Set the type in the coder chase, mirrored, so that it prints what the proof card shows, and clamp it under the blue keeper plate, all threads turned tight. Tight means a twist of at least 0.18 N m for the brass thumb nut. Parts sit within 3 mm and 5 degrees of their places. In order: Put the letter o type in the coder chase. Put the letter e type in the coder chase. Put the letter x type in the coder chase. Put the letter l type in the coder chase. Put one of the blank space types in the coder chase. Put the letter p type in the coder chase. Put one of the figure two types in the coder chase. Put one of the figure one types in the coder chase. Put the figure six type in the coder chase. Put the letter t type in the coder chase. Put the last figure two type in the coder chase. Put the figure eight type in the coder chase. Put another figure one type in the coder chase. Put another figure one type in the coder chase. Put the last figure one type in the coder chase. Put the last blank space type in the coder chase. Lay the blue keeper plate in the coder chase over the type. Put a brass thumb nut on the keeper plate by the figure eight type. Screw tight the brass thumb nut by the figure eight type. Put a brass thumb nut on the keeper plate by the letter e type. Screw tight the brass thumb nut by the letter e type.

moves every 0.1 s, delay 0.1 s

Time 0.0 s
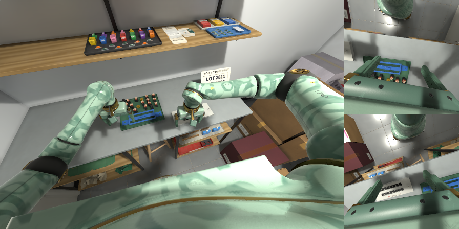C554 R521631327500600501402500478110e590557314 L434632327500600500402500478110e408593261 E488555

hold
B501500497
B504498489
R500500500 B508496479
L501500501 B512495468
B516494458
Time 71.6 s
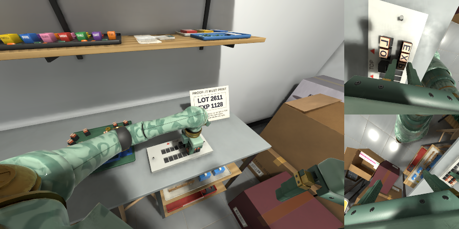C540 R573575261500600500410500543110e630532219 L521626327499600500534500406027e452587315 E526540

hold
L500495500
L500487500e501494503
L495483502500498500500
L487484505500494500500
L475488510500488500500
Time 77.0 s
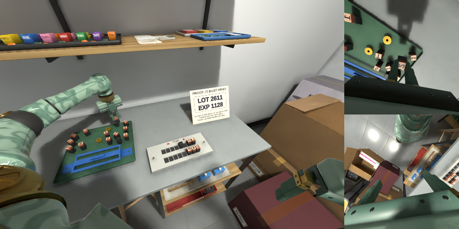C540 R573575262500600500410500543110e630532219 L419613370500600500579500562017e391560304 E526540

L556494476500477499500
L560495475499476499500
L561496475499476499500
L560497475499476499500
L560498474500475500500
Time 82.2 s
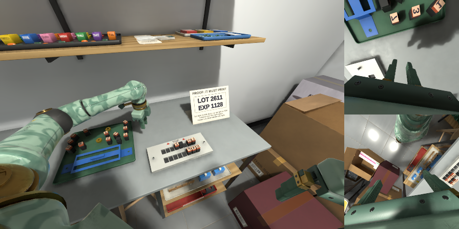C540 R573575261500600500410500543110e630532219 L459616360501600499519501598026e404565313 E526540

L448503528501517501500
L455504525501515500500
L464506520501512500500
L471507515501510501500
L480508511500507501500
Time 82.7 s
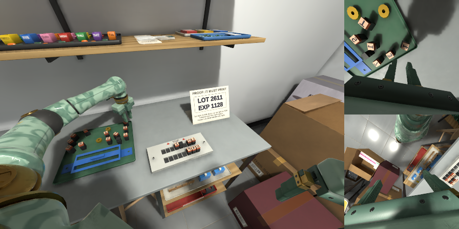C540 R573575261500600500410500543110e630532219 L433618374500600499546500589026e399564310 E526540

L487509508500504501500
L493508504501502500500
L496506502501502500500
L498503501
hold
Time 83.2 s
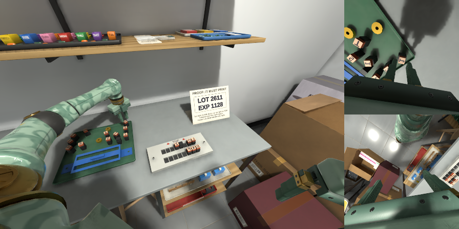C540 R573575261500600500410500543110e630532219 L426622377500600500553500585026e400566310 E526540

hold
hold
L500499499
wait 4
L500504500
L499508500
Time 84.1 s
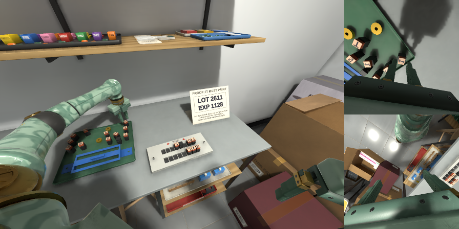C540 R573575261500600500410500543110e630532219 L426623378500600500553500585026e400566310 E526540

L500511500
L500511499
L500509499
L500505500500499500500
L500502500
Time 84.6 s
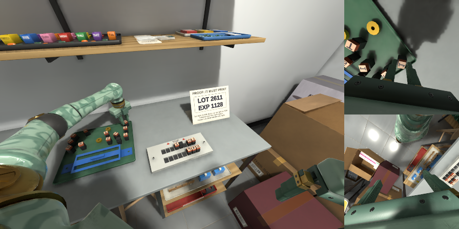C540 R573575261500600500410500543110e630532219 L426628378500600500553500585026e401568310 E526540

L500500500500500500474
hold
hold
hold
L499498499
L499492499
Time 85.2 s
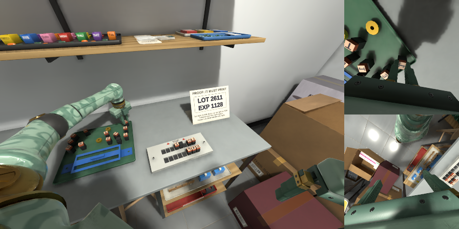C540 R573575261500600500410500543110e630532219 L426628378500600499553500585017e402568310 E526540

L500483499
L500472500
L501466499
L507471495500498500500
L516482489500495500500
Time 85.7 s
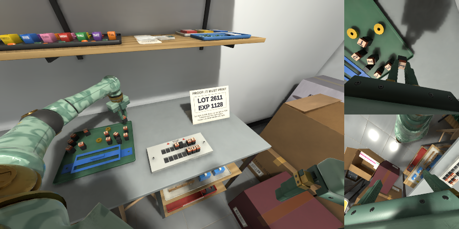C540 R573575261500600500410500543110e630532219 L426616377500600500552500585017e400564310 E526540

L527490482499492500500
L536493476499489500500
L544494470499486500500
L550494466500484500500
L553495465500484499500
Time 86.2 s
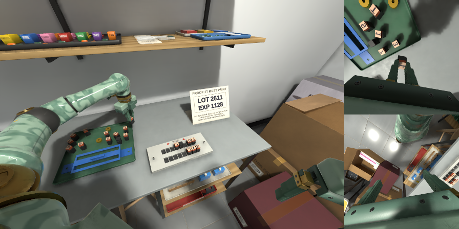C540 R573575261500600500410500543110e630532219 L441612368499600500538500592017e398562310 E526540

L554496465499484499500
L554497465499483499500
L554498464499483500500
L554499464499484500500
L554499464499484499500e533506515
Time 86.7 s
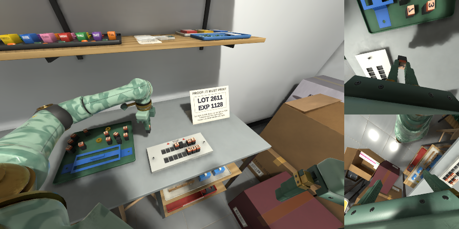C540 R573575261500600500410500543110e630532219 L472610348499600500506500600017e406563315 E526540

L553499465500484499500e536506515
L552500465500484500500
L548501468500485500500
L542502472500487499500
L533503478500489499500
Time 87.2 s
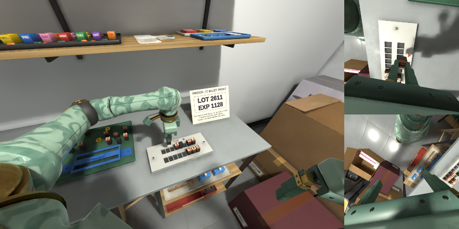C540 R572575261500600500410500543110e630532219 L498610331499600500478500598017e425564323 E526540

L525504483500492499500
L518506487499494499500
L513507491500496500500
L507505495500498500500
L504503497
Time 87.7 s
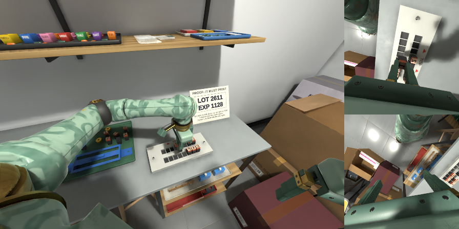C540 R573575261500600500410500543110e630532219 L509613324499600500467500594017e437565325 E526540

L501502498
hold
hold
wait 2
L500502500500499499500e499506498
L500506499e498509497
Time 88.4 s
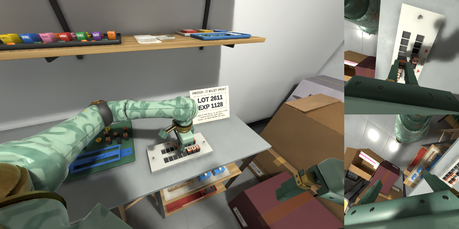C540 R573575261500600500410500543110e630532219 L510614323499600499467500594017e438565325 E526540

L499513499e499511496
L499518499e499513495
L500518500
L500514500
L500510499
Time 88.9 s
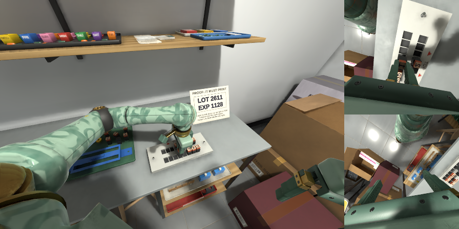C540 R573575261500600500410500543110e630532219 L510621323500600499466501594017e438571323 E526540

L500508500
L500508500
L500507500
L500504499
hold
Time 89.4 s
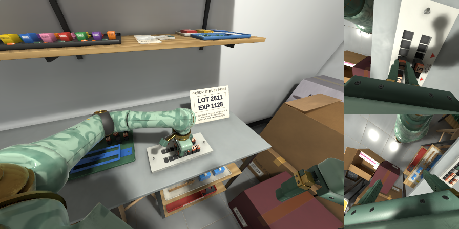C540 R573575261500600500410500543110e630532219 L510626323500600499466501594017e438574322 E526540

hold
hold
L499499500500500500510
L499499500500500500509
hold
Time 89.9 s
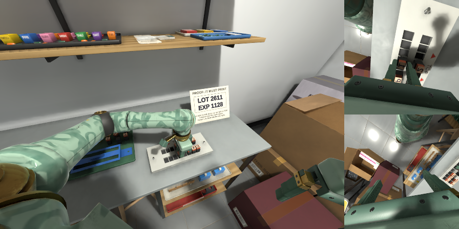C540 R573575261500600500410500543110e630532219 L510626323500600499466501594025e437574322 E526540

hold
L500499500
L500492500
L499484499
L491483500500498500500
L481487501500496500500
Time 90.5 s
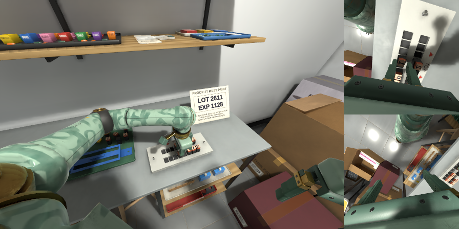C540 R573575261500600500410500543110e630532219 L509622323500600500465501594026e437572323 E526540

L467490502500493500500
L456492502500490500500
L446494502500487500500
L440496503499485501500e443489481
L437496504499485501500
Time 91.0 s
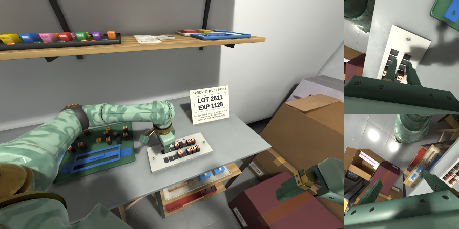C540 R573575261500600500410500543110e630532219 L491618324501600500452500588026e419566320 E526540

L435496503499485501500
L435497503500485500500
L435498503500485500500
L436498504500485501500
L436498504500485501500
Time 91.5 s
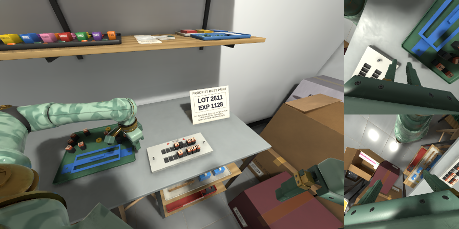C540 R573575261500600500410500543110e630532219 L455616326501600500429501570026e389555304 E526540

L436499504500485501500
L436499503499485500500
L436500503499485500500
L436501503500485500500
L436502503500485501500e491478470
